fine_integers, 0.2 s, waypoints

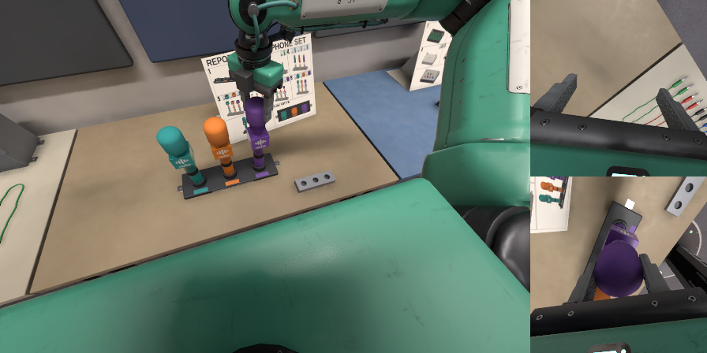R 478 -111 262, 0 -1 -100, -81 -58 0, 56. L 448 460 296, -1 0 -100, -60 80 1, 110. Base. Camera 118 -19 566, 48 -15 -86, -30 -95 0
47794,-11063,26235,27913,-14324,50,5575,44772,45981,29646,9984,-29678,-90,11000,0,0,0

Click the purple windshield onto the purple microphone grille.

47751,-11115,24365,27911,-14327,61,4676,44769,45977,29644,9986,-29680,-101,11000,9,-6,-3
